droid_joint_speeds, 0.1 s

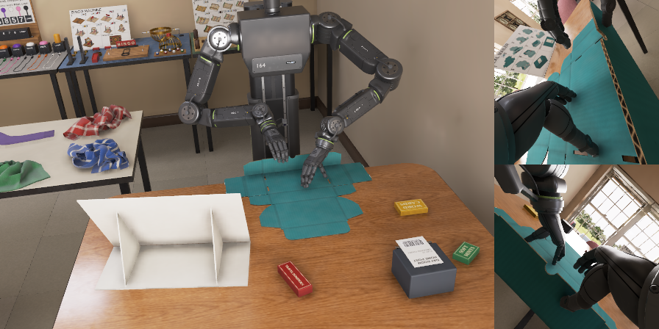R joints 10 31 -63 122 -31 -64 65, 405 -32 820, 42 10 -90, 88 19 43, 52, tips 12 5 104, 18 70 105, 4 70 105, -10 70 102, -23 72 91. L joints 57 40 -96 99 36 -33 17, 475 69 762, 18 7 -98, -48 88 -3, 81, tips 12 11 103, 18 -89 104, 2 -90 105, -11 -90 102, -24 -88 86. Torso joints 734. Base. Camera 1999 -221 1666, -88 3 -47, 8 99 -8

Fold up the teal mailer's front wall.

[0.12, -0.06, 0.05, -0.25, 0.23, 0.14, -0.06, 0.58, 0.002, 0.009, 0.000, 0.000, 0.000, 0.000, 0.000, 0.000, 0.000, 0.000, 0.000, 0.000, 0.000, 0.000, 0.000, 0.00, -0.01, 0.00, 0.00, 0.00, 0.00, 0.00, 0.00, 0.000, 0.000, 0.000, 0.000, 0.000, 0.000, 0.000, 0.000, 0.000, 0.000, 0.000, 0.000, 0.000, 0.000, 0.000, 0.000, 0.000, 0.000, 0.00]
